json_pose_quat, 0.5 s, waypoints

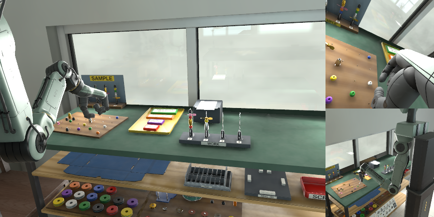R 553 76 73, 6 -3 -100, 90 -44 6, 5, tips 22 39 129, 24 74 130, 8 52 90, -14 49 80. Base. Camera -364 -591 466, 88 35 -32, 35 -94 -6
{"arm": {"position": [0.553, 0.076, 0.073], "rotation": [0.026, 0.847, 0.530, 0.016], "gripper": 0.005, "thumb": [0.022, 0.039, 0.129], "index": [0.024, 0.074, 0.130], "middle": [0.008, 0.052, 0.090], "ring": [-0.014, 0.049, 0.080]}, "base": [0.000, 0.000, 0.000]}

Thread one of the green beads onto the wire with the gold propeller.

{"arm": {"position": [0.552, 0.119, 0.046], "rotation": [0.021, 0.857, 0.515, 0.015], "thumb": [0.022, 0.038, 0.129]}}
